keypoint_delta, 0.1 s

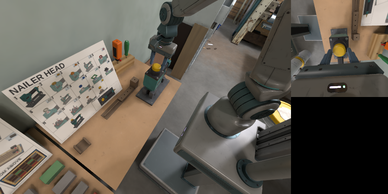R 122 402 504, 0 100 -1, -86 0 51, 50. Base. Camera 650, 13 79 59, 99 -16 0

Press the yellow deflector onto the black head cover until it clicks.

R501473500500500500500500500 B500500500
